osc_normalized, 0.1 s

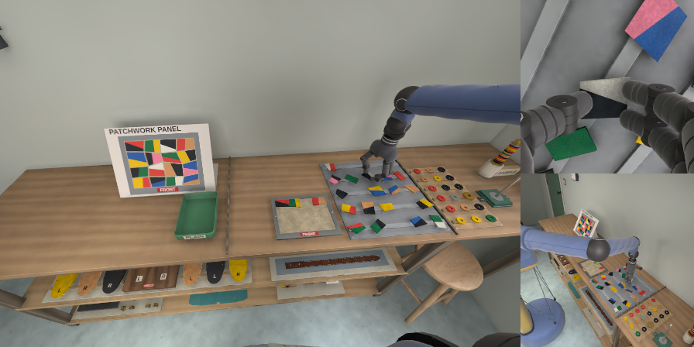R 775 -579 43, 1 0 -100, -88 -47 -1, 26, tips 0 -26 176, 15 23 178, -15 24 177. Base. Head -5 45. Camera 138 -15 723, 70 -5 -71, -8 -100 -1

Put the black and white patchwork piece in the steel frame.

[-0.026, 0.081, 0.000, 0.001, -0.001, -0.137, 0.85, 0.000, 0.000, 0.000, 0.000, 0.000, 0.000, 0.000, 0.000, 0.000, 0.000, 0.000, 0.000, 0.000, 0.000]
